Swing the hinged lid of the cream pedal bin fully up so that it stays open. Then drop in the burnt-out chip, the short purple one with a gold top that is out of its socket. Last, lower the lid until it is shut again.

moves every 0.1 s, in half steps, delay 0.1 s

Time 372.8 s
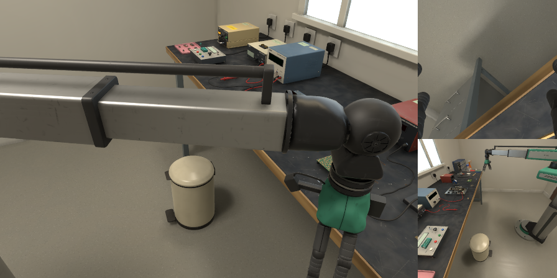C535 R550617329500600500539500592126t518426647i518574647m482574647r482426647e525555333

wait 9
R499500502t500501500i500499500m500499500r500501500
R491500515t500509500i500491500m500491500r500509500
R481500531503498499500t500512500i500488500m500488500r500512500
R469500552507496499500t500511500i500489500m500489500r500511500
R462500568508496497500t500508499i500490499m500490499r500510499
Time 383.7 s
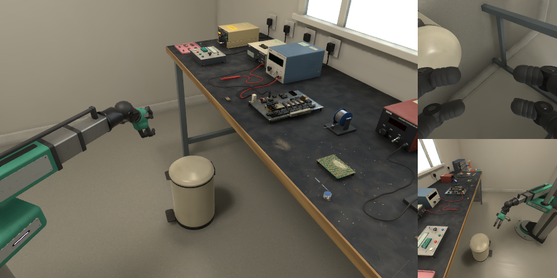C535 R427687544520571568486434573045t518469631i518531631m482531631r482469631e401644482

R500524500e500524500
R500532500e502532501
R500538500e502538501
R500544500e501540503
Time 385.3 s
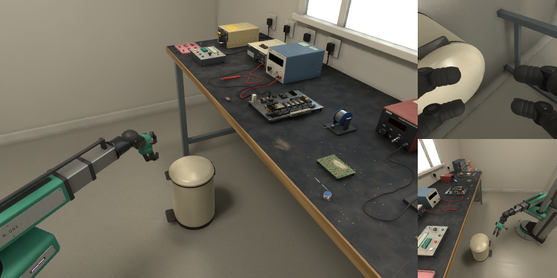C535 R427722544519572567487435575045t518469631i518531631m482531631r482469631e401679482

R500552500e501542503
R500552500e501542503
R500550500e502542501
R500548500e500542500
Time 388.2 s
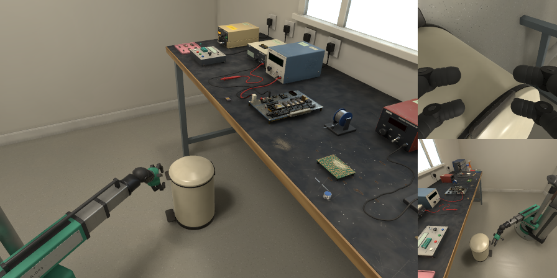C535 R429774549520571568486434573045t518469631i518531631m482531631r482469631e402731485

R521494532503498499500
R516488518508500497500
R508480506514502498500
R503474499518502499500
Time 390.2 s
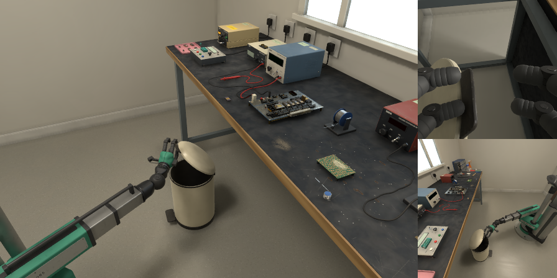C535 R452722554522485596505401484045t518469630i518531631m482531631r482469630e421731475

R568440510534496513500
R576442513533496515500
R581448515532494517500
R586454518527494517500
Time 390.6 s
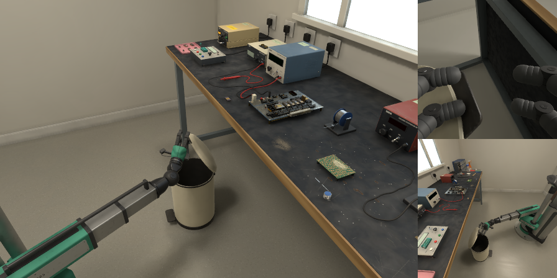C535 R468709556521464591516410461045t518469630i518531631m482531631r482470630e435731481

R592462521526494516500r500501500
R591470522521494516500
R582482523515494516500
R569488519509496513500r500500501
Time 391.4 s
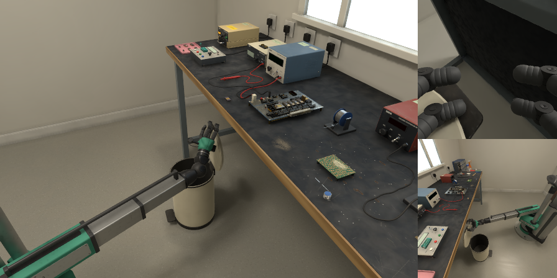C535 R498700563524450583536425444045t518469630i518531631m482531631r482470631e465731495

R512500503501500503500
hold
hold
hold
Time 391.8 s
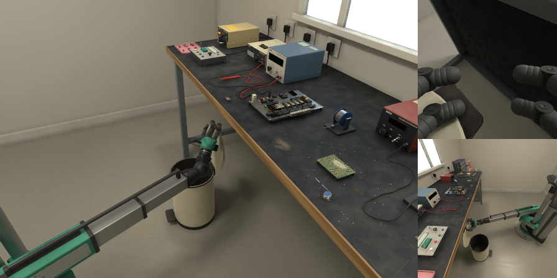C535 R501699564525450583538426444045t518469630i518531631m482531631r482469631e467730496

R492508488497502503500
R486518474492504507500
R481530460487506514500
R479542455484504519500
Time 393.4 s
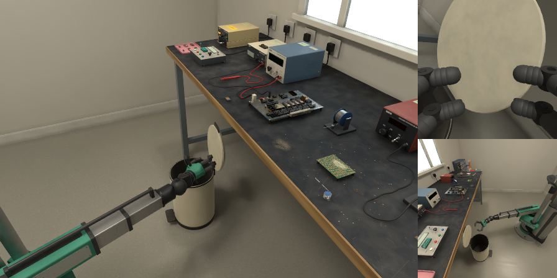C535 R492738538550512586578450462045t518469630i518531631m482531631r482469631e443731469

R498534475494516523500
R498530477496516522500
R499526478497518521500
R501524478498520519500
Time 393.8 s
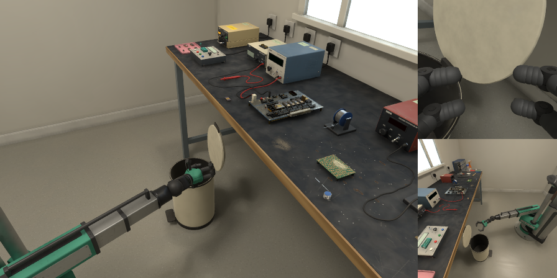C535 R492745532556524579581463454045t518469630i518531631m482531631r482469631e439731467

R501522478500520520500
R501520478501520518500
R501518478501520516500
R501516478501522516500
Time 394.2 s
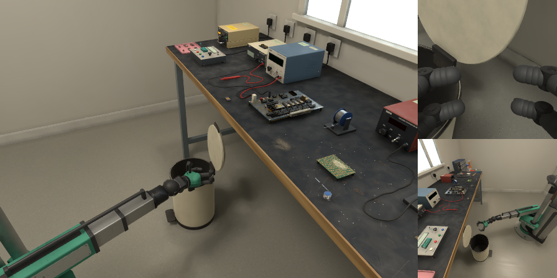C535 R492750527564531570577474442045t518469630i518531631m482531631r482469631e435731467

R499516478504524515500
R500514476507526514500
R500512476507528514500
R500510476507528514500
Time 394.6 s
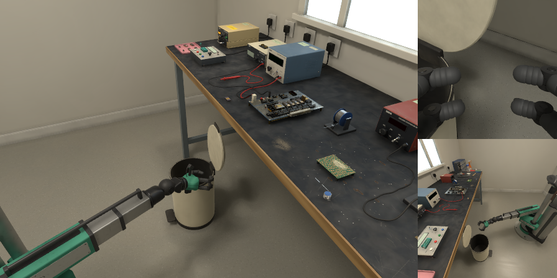C535 R493753522572537559567484428045t518469630i518531631m482531631r482469631e431731468

R499508473508530512500
R497506472510532511500
R498504475509532509500
R498502479508528506500
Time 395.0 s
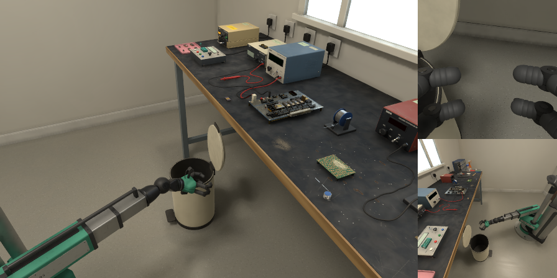C535 R492755515580540544550495414045t518469630i518531631m482531631r482469631e426731470

R499500484506520505500
R496500489505512504500
R498500495
R501500498500502500500
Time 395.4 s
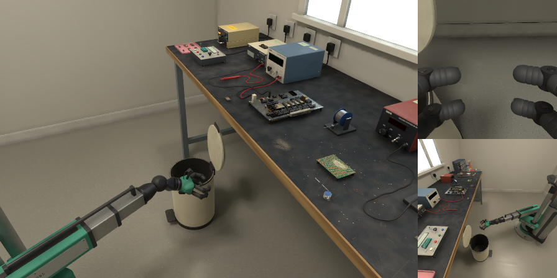C535 R492755512584541535538500408045t518469630i518531631m482531631r482469631e423730472

R500500500
hold
hold
R500496500
R500486500e500488500
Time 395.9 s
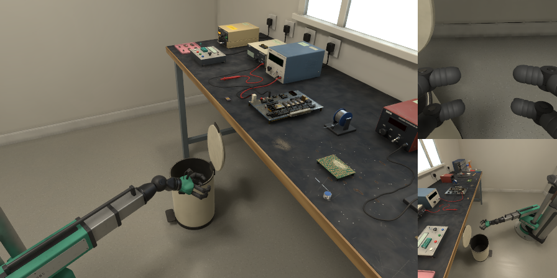C535 R492755512585541534538500407045t518469630i518531631m482531631r482469631e423730472

R500476500e500478500
R500468500e500468500
R500460500e500462500
R500452500e498458499
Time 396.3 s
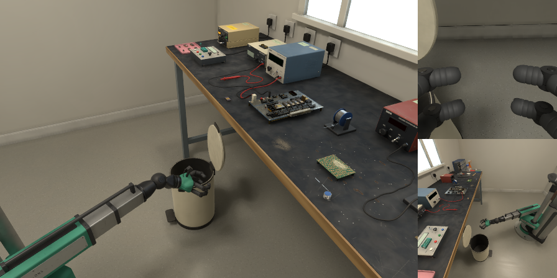C535 R492752512585541534538500407045t518469630i518531631m482531631r482469631e423726472

R500444500e498456499
R500444500e496458498
R500448500e498458499
R500450500e500458500
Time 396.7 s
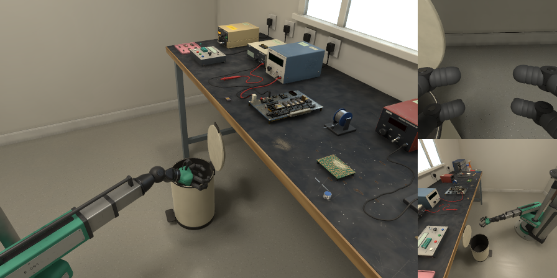C535 R492741512585539535538500407045t518469630i518531631m482531631r482469631e423716472

R500452500e500458500
R500454500e500458500
R500450500e500458500
R500450500e500458500
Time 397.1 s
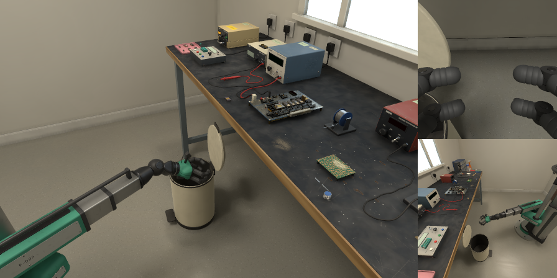C535 R492730512585539535538500407045t518469630i518531631m482531631r482469631e423706472

R500450500e500458500
R500452500e500458500
R500452500e500458500
R500450500e500458500
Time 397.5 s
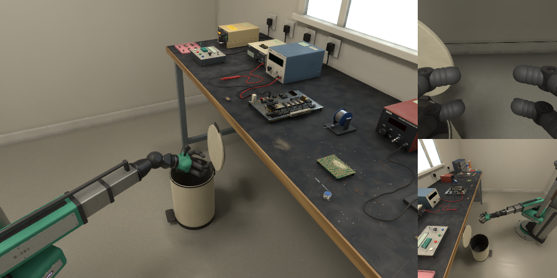C535 R492719512585539535538500407045t518469630i518531631m482531631r482469631e423696472

R500452500e500458500
R500452500e500458500
R500452500e500458500
R500452500e500458500
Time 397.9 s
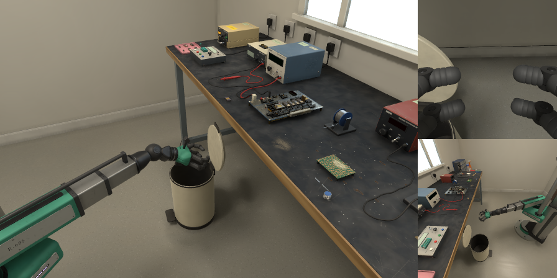C535 R492710512585539535538500407045t518469630i518531631m482531631r482469631e423686472

R500450500e500458500
R500450500e500458500
R500454500e500458500
R500462500e504458502
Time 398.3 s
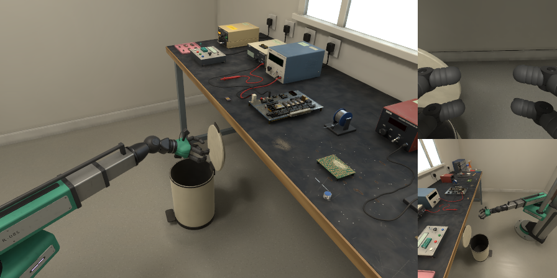C535 R492701512585539535538500407045t518469630i518531631m482531631r482469631e423676472

R500472500e504468502
R500484500e502484501
hold
hold
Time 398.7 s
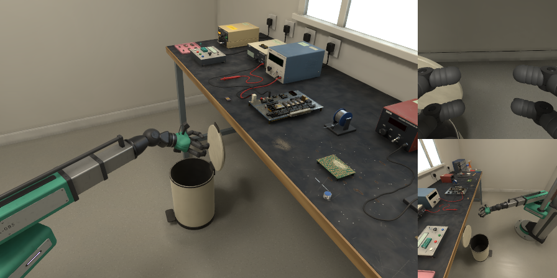C535 R492693512585541534538500407045t518469630i518531631m482531631r482469631e423668472

hold
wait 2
R500494500
R500486500e500486500
R500476500e500476500
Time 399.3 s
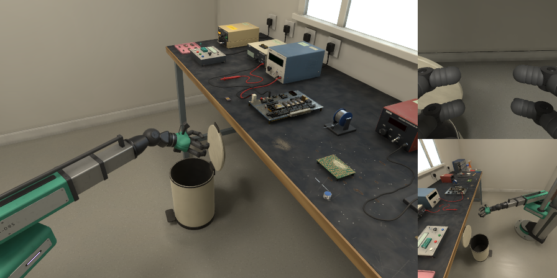C535 R492693512585541534538500407045t518469630i518531631m482531631r482469631e423668472

R500466500e500468500
R500458500e500460500
R500452500e498458499
R500444500e498456499
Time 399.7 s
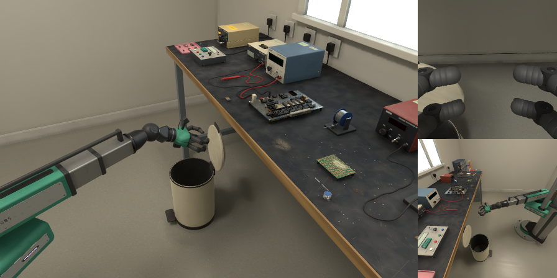C535 R492686512585541534538500407045t518469630i518531631m482531631r482469631e423661472

R500446500e498458499
R500448500e498458499
R500448500e500458500
R500450500e500458500
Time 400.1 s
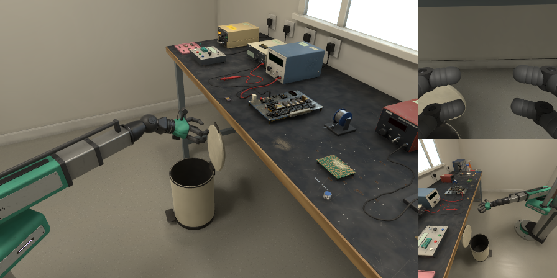C535 R492675512585539535538500407045t518469630i518531631m482531631r482469631e423651472

R500452500e500458500
R500452500e500458500
R500452500e500458500
R500452500e500458500
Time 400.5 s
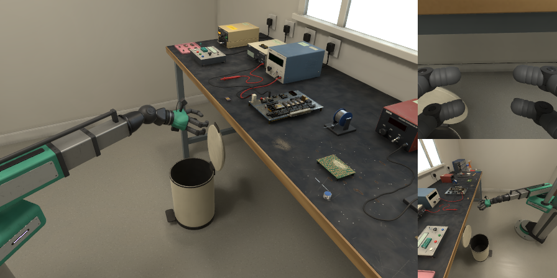C535 R492665512585539535538500407045t518469630i518531631m482531631r482469631e423641472

R500452500e500458500
R500450500e500458500
R500450500e500458500
R500450500e500458500
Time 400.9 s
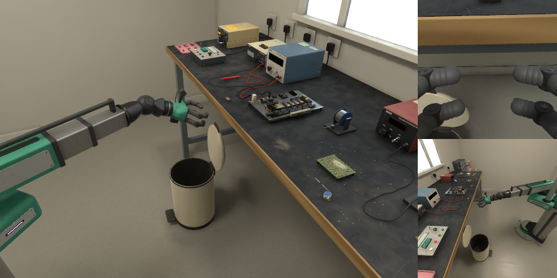C535 R492656512585539535538500407045t518469630i518531631m482531631r482469631e423631472

R500450500e500458500
R500452500e500458500
R500452500e500458500
R500452500e500458500
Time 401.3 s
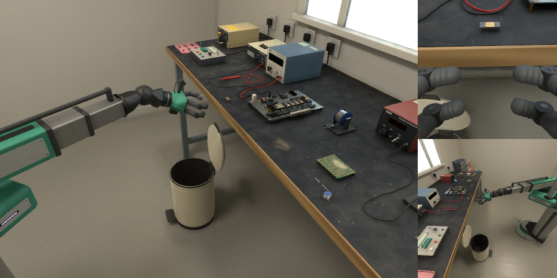C535 R492645512585539535538500407045t518469630i518531631m482531631r482469631e422621472

R500452500e500458500
R500456500e502458501
R500464500e504458502
R502472501e502468501
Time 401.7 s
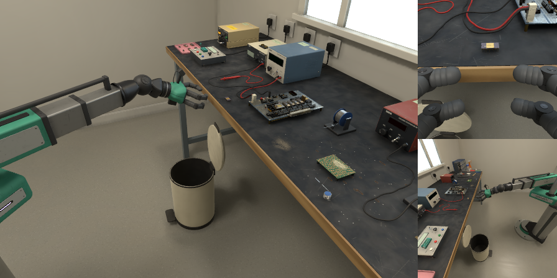C535 R492635512585539535538500407045t518469630i518531631m482531631r482469631e423611472

R502484501e502484501
hold
hold
hold
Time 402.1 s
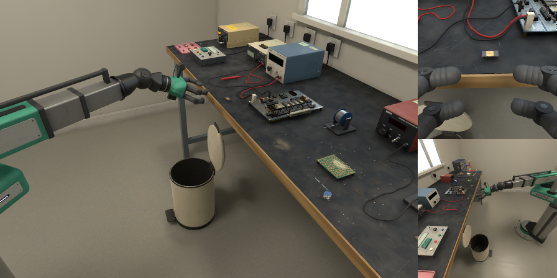C535 R492631512585541534538500407045t518469630i518531631m482531631r482469631e423606472

hold
R513500506
R528500511
R545500517
R558500522
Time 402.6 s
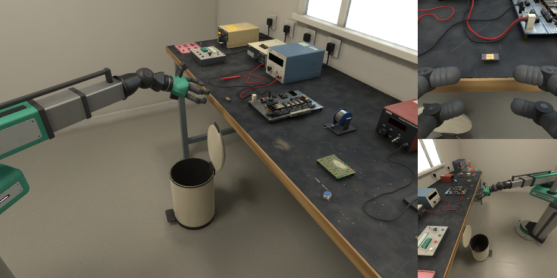C535 R495631513585541534538500407045t518469630i518531631m482531631r482469631e426606474

R571504526499500502500
R578506527
R570506526500500504500
R556508522500500504500
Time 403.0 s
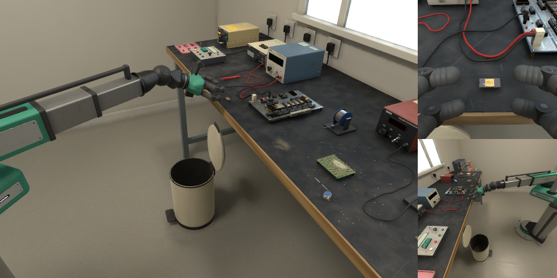C535 R510632519584542534538500407045t518469630i518531631m482531631r482469631e441606480

R542506515498500504500
R526504510
R512502503
hold
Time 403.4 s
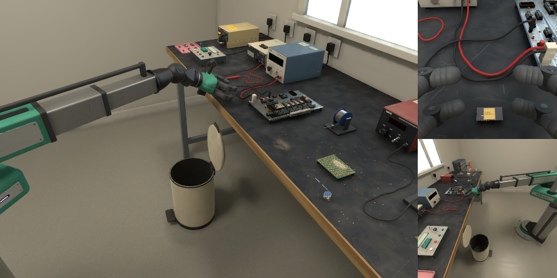C535 R520633522583544534538500407045t518469630i518531631m482531631r482469631e451606484

R500500500500500500500
hold
R500502500
R500510500497500505500
R502518501496500509500
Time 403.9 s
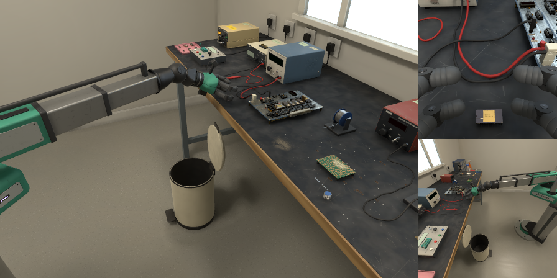C535 R520634522583545534538500407045t518469630i518531631m482531631r482469631e451606484

R504522502495500511500
R504524502495500511500
R502520501495500511500
R500516500496500509500
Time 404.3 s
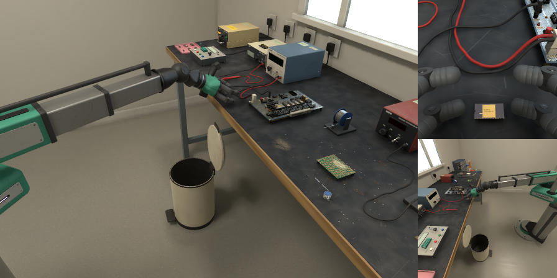C535 R521639523579553532538500407045t518469630i518531631m482531631r482469631e454606486

hold
hold
hold
Rt500510500i500492500m500492500r500508500
Rt500503500i500498500m500498500r500501500
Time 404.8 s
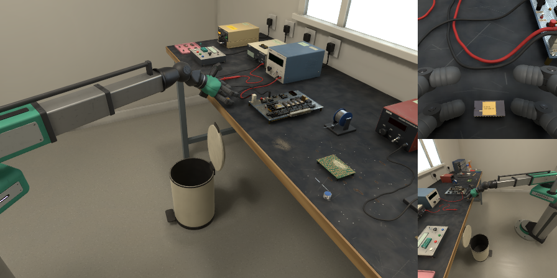C535 R521640523577556531538500407045t518469630i518531631m482531631r482469630e455606486

Rt500503499i500496499m500495499r500505499
Rt500503498i500493497m500493497r500507497
Rt500505498i500492497m500492497r500508497
Rt500505499i500493498m500493498r500507498
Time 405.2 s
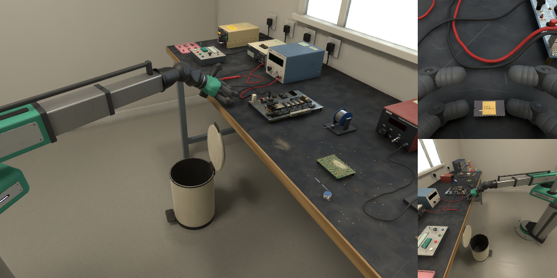C535 R521640523577556531538500407034t518475630i518525630m482525630r482475629e455606486

Rt500504500i500495499m500495499r500505499
Rt500503500m500495499r500505499
Rt500503500i500497500m500494499r500506499
Ri500498500
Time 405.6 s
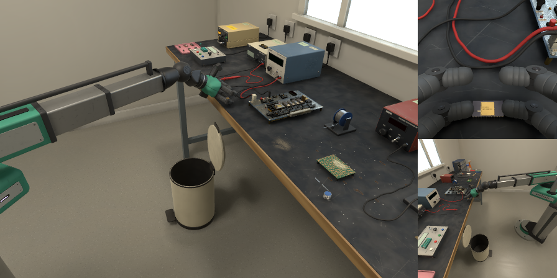C535 R521640523577556531538500407021t518481629i518518628m482521629r482479628e455606486

hold
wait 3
R500496500501500498500
R500490500503500495500
R498482499505498489500
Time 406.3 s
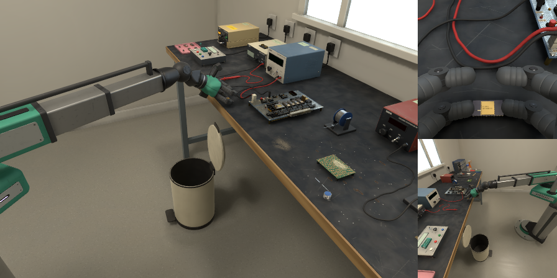C535 R521640523577556531538500407017t518483629i518516628m482521629r482479629e455606486

R498474499507498485500
R498472499507500485500
R498476499505500489500
R498486499503500493500
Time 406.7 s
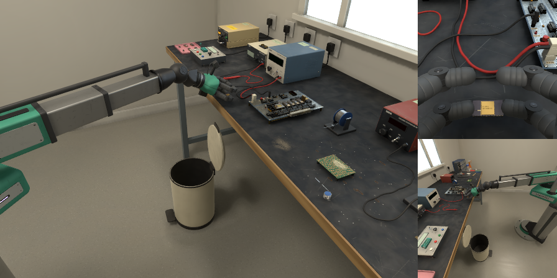C535 R521635522582546534538500408017t518483629i518516628m482521629r482479629e452607484

hold
R500498500
hold
hold
R488496508501498498500
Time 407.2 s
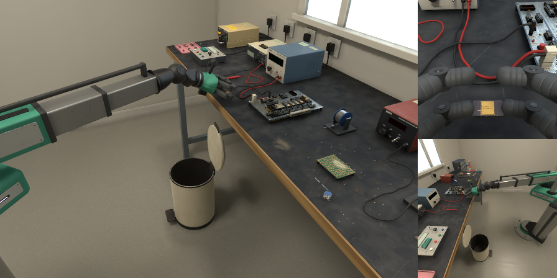C535 R520633522583543535538500408017t518483629i518516628m482521629r482479629e451606484

R473490516502496496500
R457486522503492495500
R443486529502488492500
R428488533501484494500
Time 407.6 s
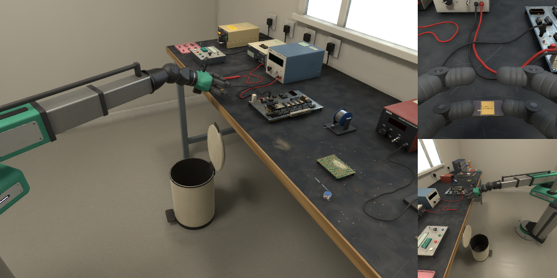C535 R513631526583539539543500410017t518483629i518516628m482521629r482479629e446606484

R419494537497482497500
R418504539494482499500
R420514544491480505500
R424526544489480510500
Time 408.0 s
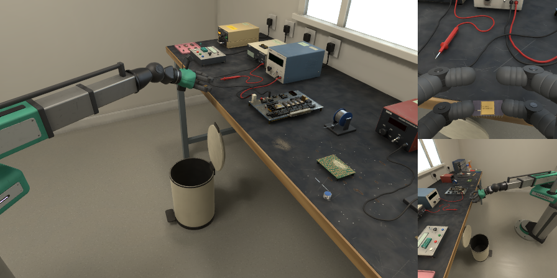C535 R495630535578539549554497416017t518483629i518516628m482521629r482479629e432606486

R430536547486482516500
R439544547484482519500
R446548545485482524500
R453550544484484526500
